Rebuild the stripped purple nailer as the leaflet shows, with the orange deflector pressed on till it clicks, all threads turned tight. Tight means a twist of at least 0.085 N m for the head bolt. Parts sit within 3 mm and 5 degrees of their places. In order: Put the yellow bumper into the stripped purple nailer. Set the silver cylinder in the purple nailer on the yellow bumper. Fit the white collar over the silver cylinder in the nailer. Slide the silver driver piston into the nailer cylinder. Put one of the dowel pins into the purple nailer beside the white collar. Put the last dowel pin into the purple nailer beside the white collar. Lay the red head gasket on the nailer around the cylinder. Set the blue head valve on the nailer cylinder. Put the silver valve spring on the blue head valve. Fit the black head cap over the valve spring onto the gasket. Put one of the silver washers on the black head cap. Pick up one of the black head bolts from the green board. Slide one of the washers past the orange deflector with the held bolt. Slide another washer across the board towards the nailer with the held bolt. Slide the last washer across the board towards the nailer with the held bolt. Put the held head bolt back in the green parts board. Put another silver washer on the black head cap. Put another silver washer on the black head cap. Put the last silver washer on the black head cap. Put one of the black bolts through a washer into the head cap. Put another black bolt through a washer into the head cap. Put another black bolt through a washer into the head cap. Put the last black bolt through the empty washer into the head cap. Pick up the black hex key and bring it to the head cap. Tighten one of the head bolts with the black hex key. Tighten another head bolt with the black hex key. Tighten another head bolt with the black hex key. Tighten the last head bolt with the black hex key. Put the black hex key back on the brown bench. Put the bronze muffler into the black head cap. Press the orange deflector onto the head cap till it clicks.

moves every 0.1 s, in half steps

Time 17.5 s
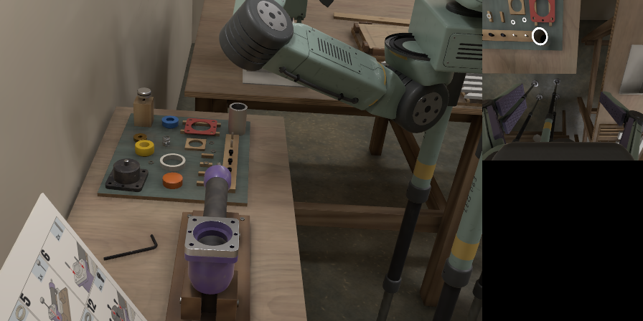C532 R537618564500600500502500600120e513579479

hold
B500500505
B500501517
B499502534
B499503549
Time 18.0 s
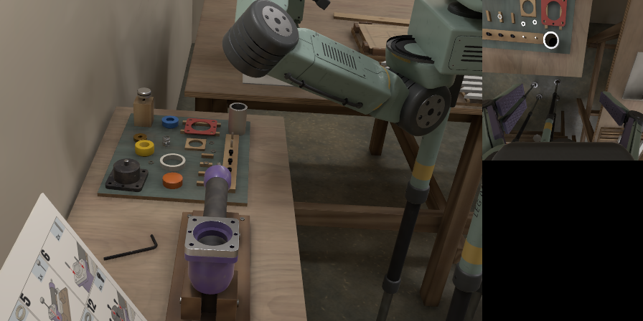C532 R534618555500600500496500600120e515578472

B499503560
B499504565
B498504566
B498503561
B499502553
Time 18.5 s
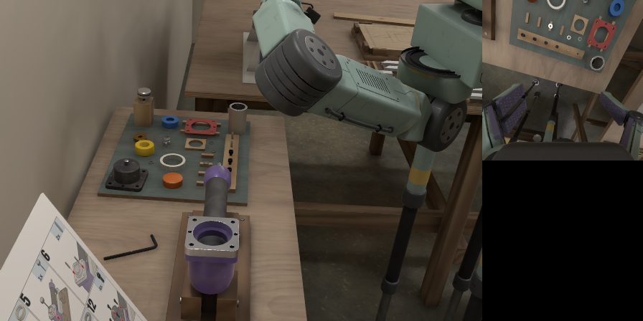C532 R526618526500600500472500596120e527579441

B500502538
B500501521
hold
hold
hold
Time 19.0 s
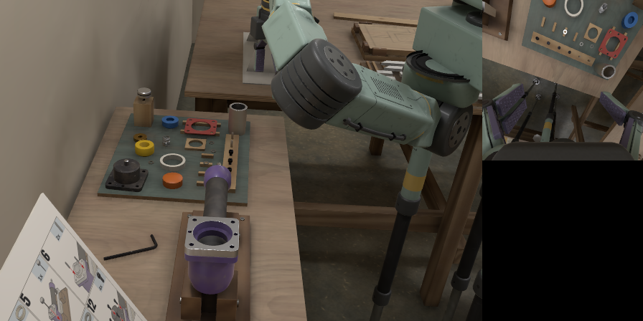C532 R525618519500600500467500595120e532579431

hold
hold
R486504500500500500460
R468506501500500500460
R448510502500500500460
R433514504500500500460
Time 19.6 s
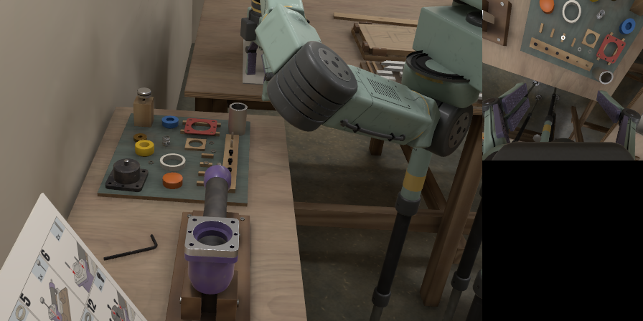C532 R518619519500600500467500594109e530580432

R417518504500500500460
R404522505500500500460
R395524504501500503465
R394524506501500503500
R397524505
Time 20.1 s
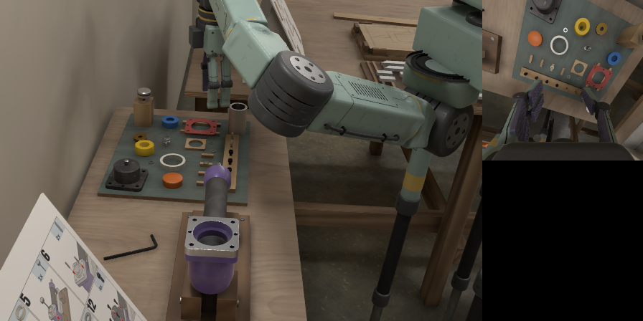C532 R493625520501600500467500594064e523586438

R397528505
R398534503
R402542504
R414552504
R430560505
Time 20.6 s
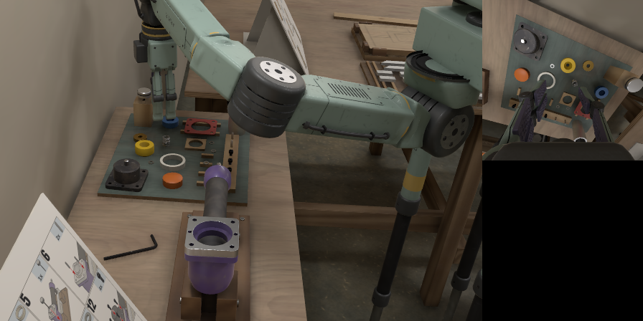C532 R470633521501600500467500594057e516592447

R455562504
R476556501
R492542502
R497526501
R500514500
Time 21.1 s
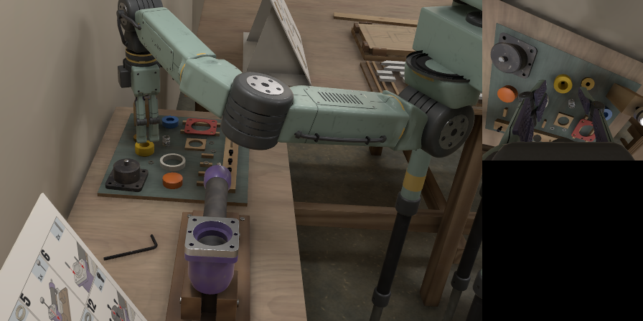C532 R461648521500600500467500594057e514599449

hold
hold
hold
R500506500
R500514500
R499522502
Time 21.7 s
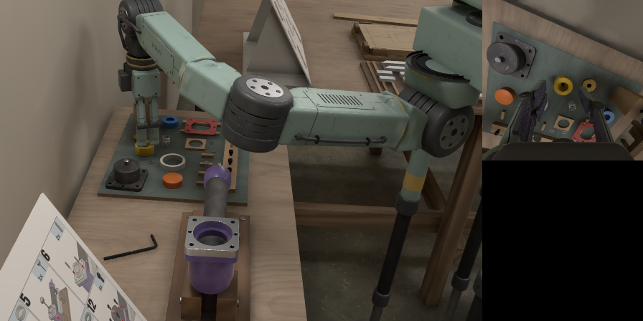C532 R461650521500600500467500594057e514600448

R499524502
R499518502
R500514500
R500510500
R500508500
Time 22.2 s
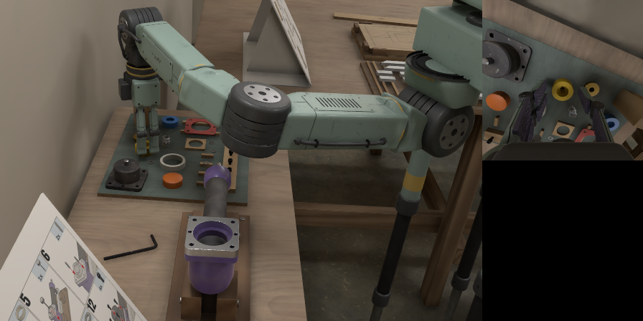C532 R461654521500600500467500594057e513602448

R500504500
hold
R500500500500500500474
hold
hold
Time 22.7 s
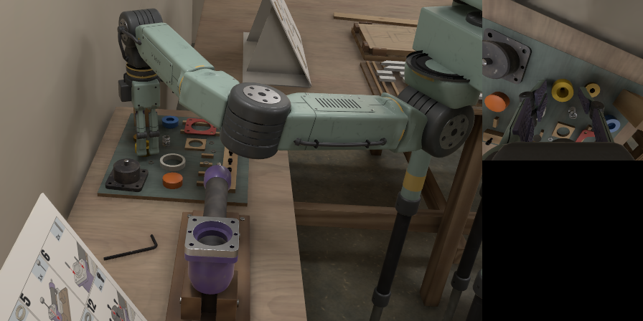C532 R461655521500600500467500594054e513602448

hold
hold
hold
hold
hold
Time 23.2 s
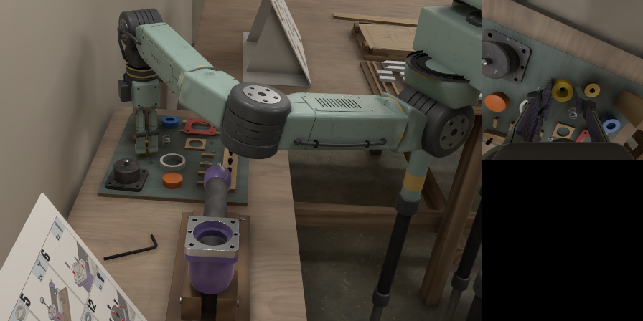C532 R461655521500600500467500594039e513602448

hold
hold
R500490500500500500490
R500478500
R500460500
R501446498
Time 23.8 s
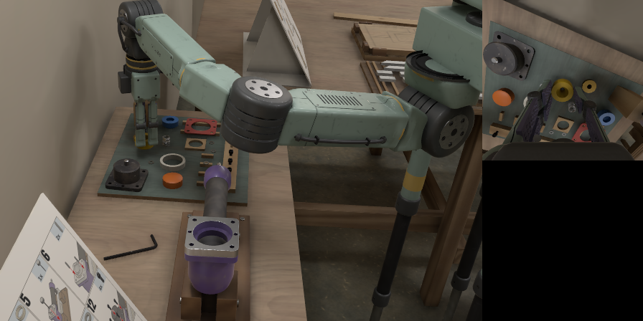C532 R461649521500600500467500594039e514600449

R502430494
R505420484
R513420461
R522428436
R528442416
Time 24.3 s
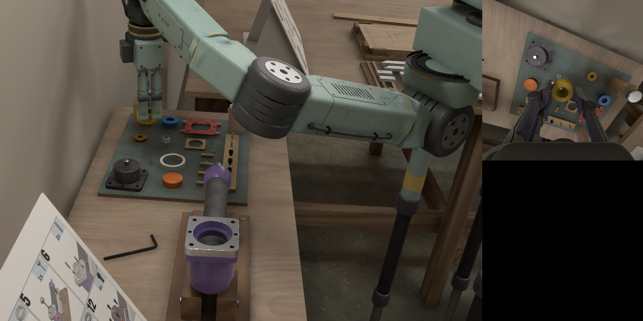C532 R464629511499600500467499594039e518590444

R532454402
R535464394
R534472391e565478425
R534478391e574470429
R536480392e574476436
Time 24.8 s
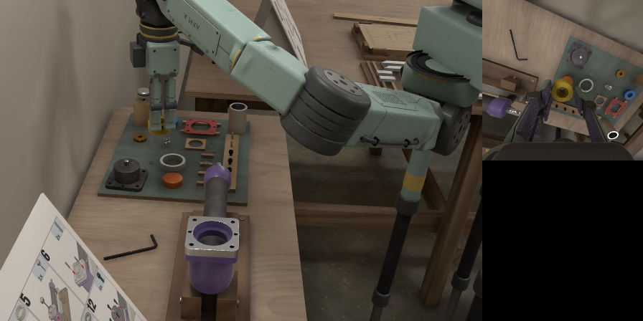C532 R474621483499600500467499594039e535585424

R535480394e570496440
R534480391
R534480391
R535480390e576488456
R536480392e582476465
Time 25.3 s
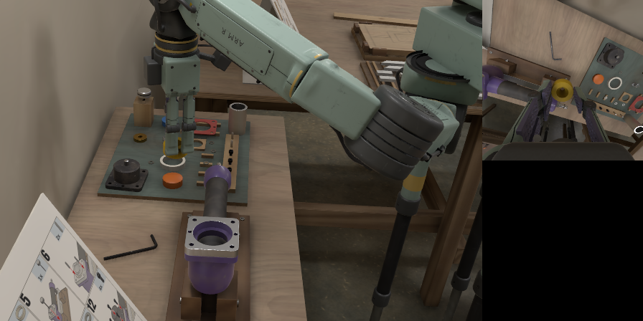C532 R483615454500600500467499595039e554584410

R536480392e577484469
R535482394
R534482391
R535482394e563490483
R534484391e568478491
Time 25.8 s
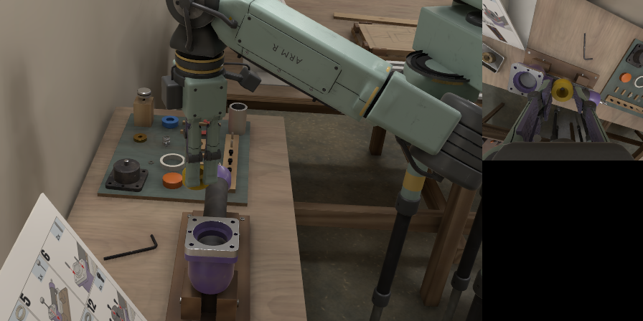C532 R493610425500600501467499594039e573582403

R532490402e555488492
R528498416
R520510436
R513520458
R506526480
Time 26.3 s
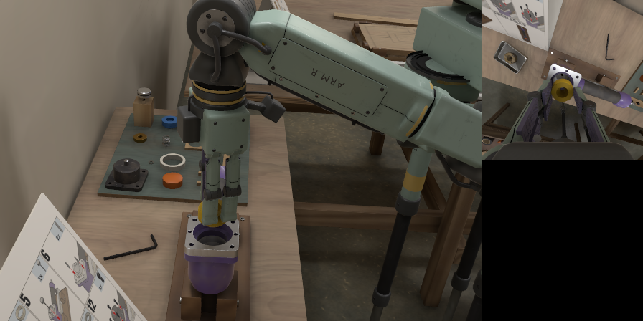C532 R499612408500600500467500594039e583583400

R503524495
R500516500
hold
hold
hold
R501506503
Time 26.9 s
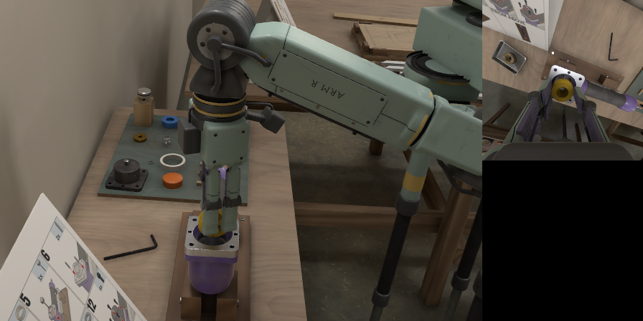C532 R499615407500600500467500594039e584585399

R500512504
R501516503
R500514500
R500512500
R500514500
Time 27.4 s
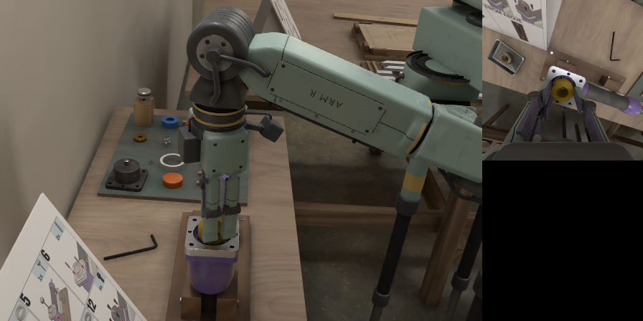C532 R499619408500600500467500594039e584586399

R500514500
R500512500
hold
hold
hold
R500500500500500500512
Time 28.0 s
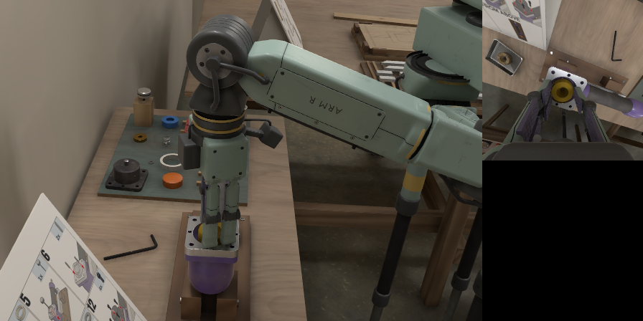C532 R499621408500600500467500594039e585588398

hold
hold
hold
hold
hold
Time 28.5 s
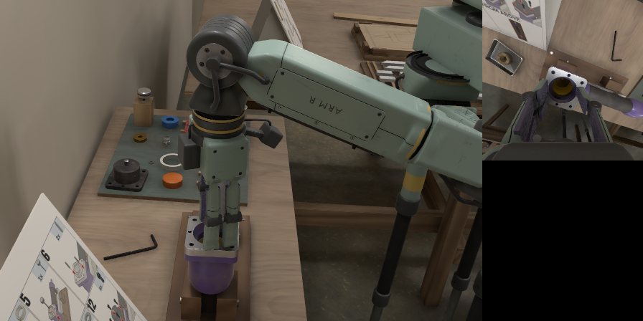C532 R499621408500600500467500594051e585588398

R500496500
R500486500
R500476507500500500506
R501472517
R502476537
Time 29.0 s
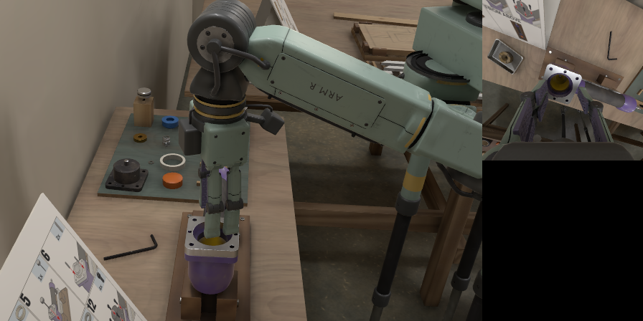C532 R499617409500600500467500594054e584585399

R506482561
R508492584
R510498599
R510502606e486480510
R510504611e480476513
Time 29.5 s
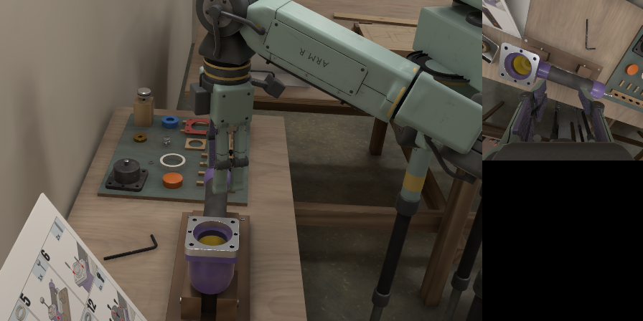C532 R502615435500600499467501594057e582581401

R510508611e471478515
R510508611
R508508610
R508508610
R510510611e444492524
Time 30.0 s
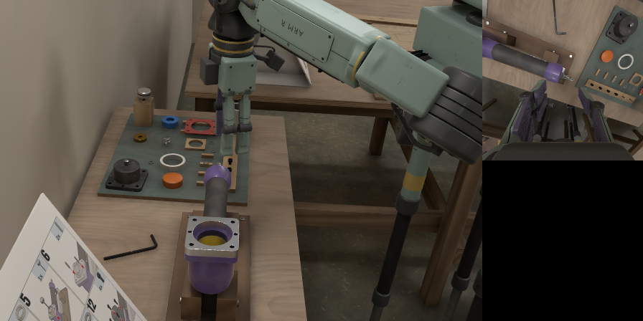C532 R504617464500600499467501594057e572575406

R510508611e432502525
R509508608e428500530
R509508608e420508536
R510510614e419502545
R510510611e419504552
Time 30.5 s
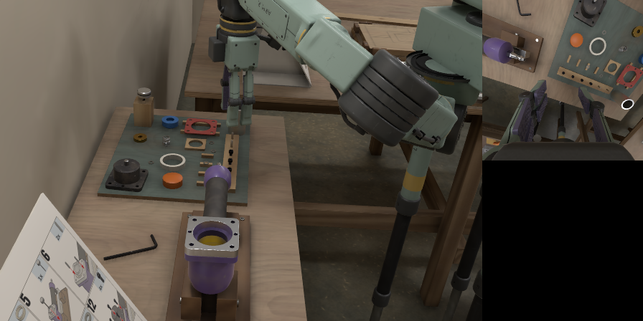C532 R506619494500600499467501594057e552575415

R510508611e416506560
R510508611e412518567
R509508608e418516576
R509510608
R510512611e434506588
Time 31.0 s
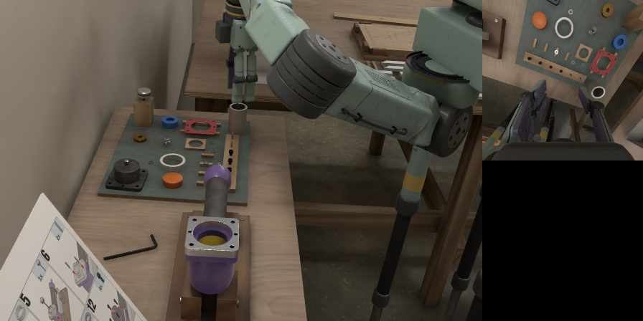C532 R508621521500600499467501594057e530576435

R509516608e434518591
R508526603e445516589
R506534594
R505542577
R504548550
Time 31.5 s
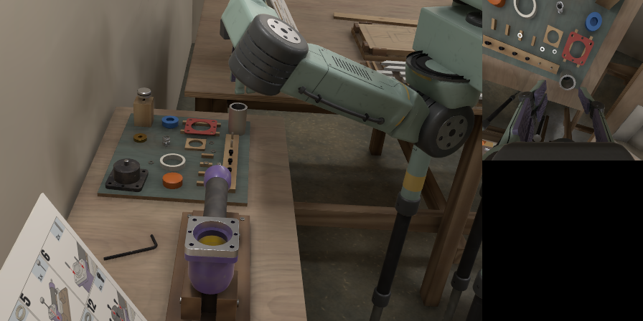C532 R511629546500600499467501594057e517579457

R501546524
R500536507
R500522500
hold
hold
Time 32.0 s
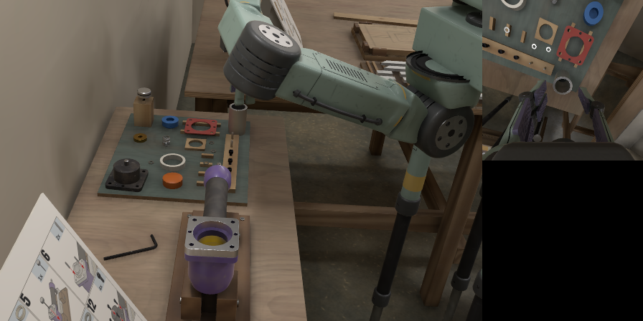C532 R511637550500600500467500594057e515582460

hold
R498508499
R498518499
R498524499
R500526500
R500522500
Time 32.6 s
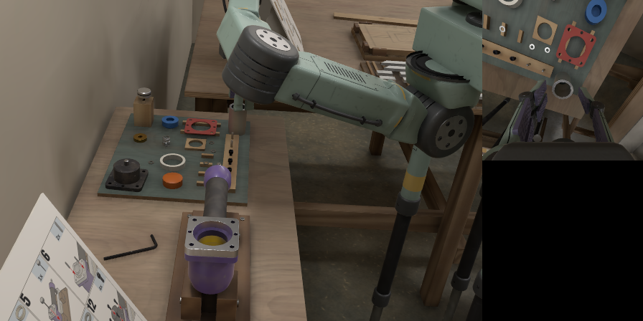C532 R510641549500600500467500594057e514584459

R500516500
R500510500
R500508500
hold
R500502500
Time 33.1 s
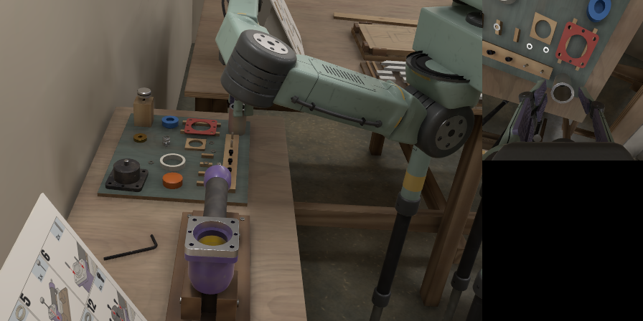C532 R510644550500600500467500594057e514586459

R500500500500500500474
hold
R500500500
hold
hold
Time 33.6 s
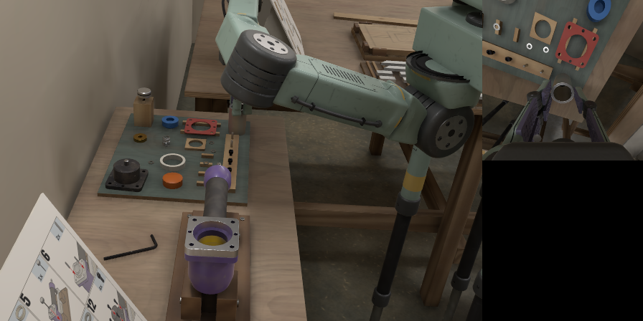C532 R510644550500600500467500594040e514586459

hold
hold
hold
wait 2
R500490500
R500478500
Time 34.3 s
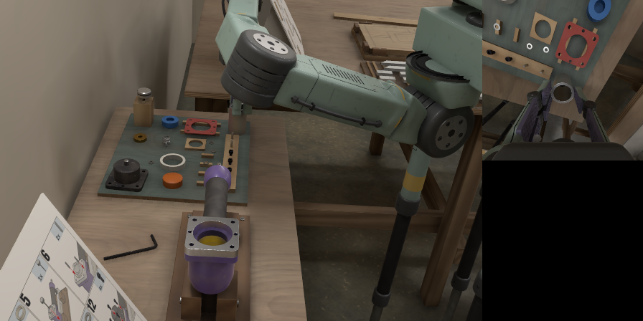C532 R510644550500600500467500594039e514585459

R500460500
R500444500
R500424496
R499410487
R497406467
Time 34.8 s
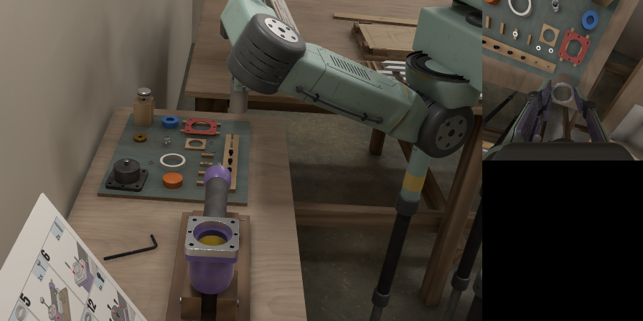C532 R511629549500600500467500594039e517578459

R495416445
R493430419
R492444402
R490462394
R489476391
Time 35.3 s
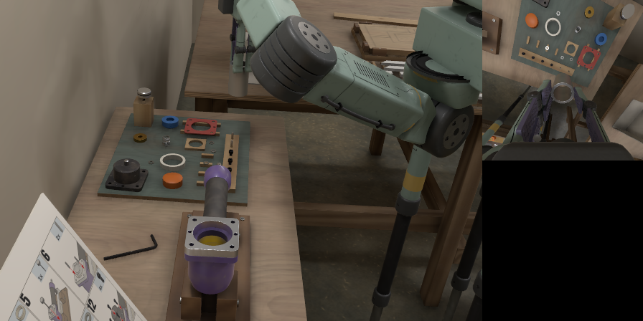C532 R509609527500600501467499594039e526576442

R490484386
R490488386
R490488386e564508422
R489488384e579494425
R492488388e584486435
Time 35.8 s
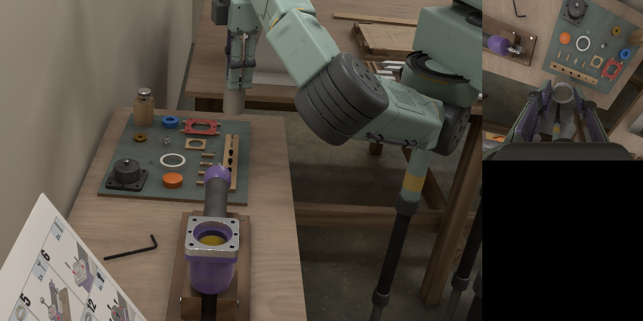C532 R506606500500600501467499594039e541579421

R490488386e583492442
R490488386e581490452
R490488386e578492460
R490488386e578488467
R489488388e571490474
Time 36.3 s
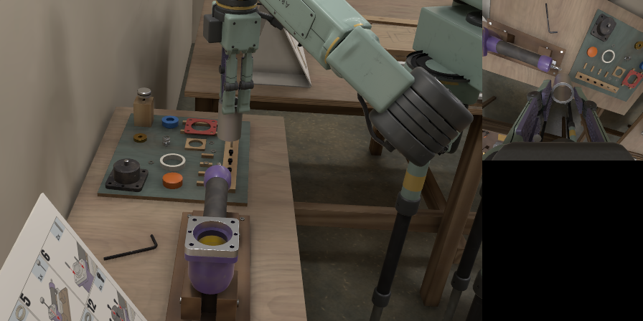C532 R504602466500600501467499594039e563577408

R490486386e559496479
R490486389e556490486
R490488386e549490491
R490488386e533504490
R490490386e519514489
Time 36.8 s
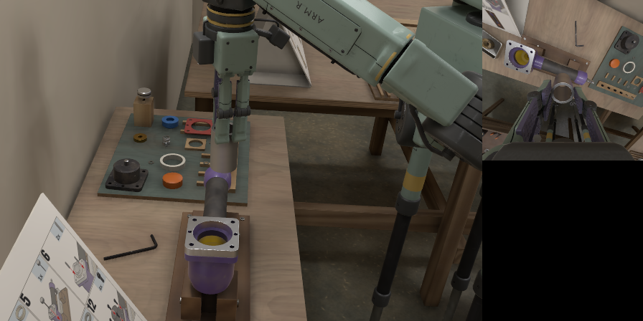C532 R502599436500600501467499595039e577577404

R489494388e515512491
R489498395e513506494
R490506408497500501500e509504497
R492516431
R495524456
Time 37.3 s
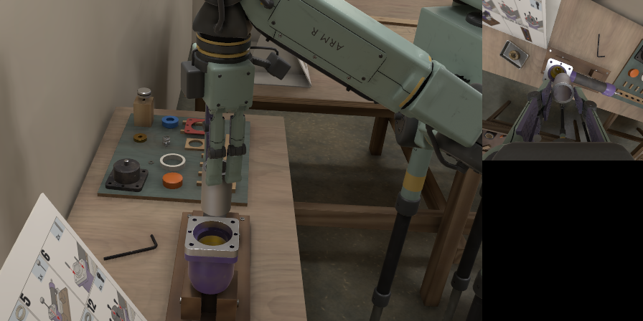C532 R500599410500600500467500594039e580579402

R496526481
R499524494
R499514502
R499506502
hold
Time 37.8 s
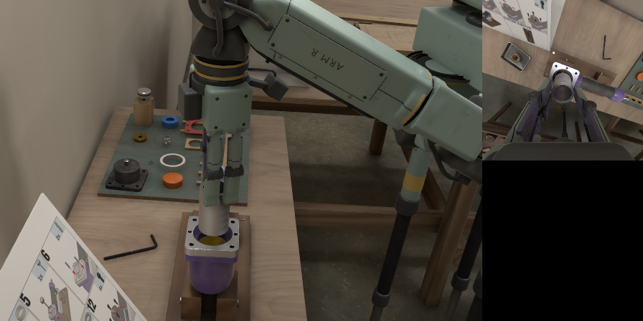C532 R499604408500600500467500595039e580582401

hold
R500508500e507496500
R500518500e512494500
R501524498e514496500
R500528500e513498499
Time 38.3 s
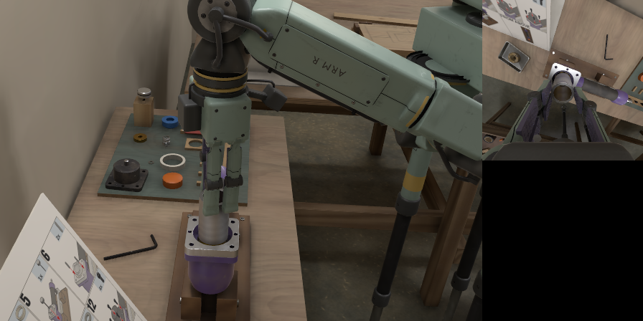C532 R499608408500600500467500594039e582581401

R500526500e509504497
R500526500e506510494
R500526500e506512494
R500526500
R500526500
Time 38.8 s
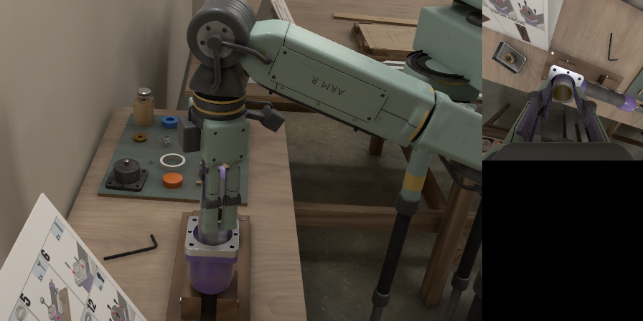C532 R499615408500600500467500595039e584583400

R500528500
R500524500
R500520500
R500510500
hold
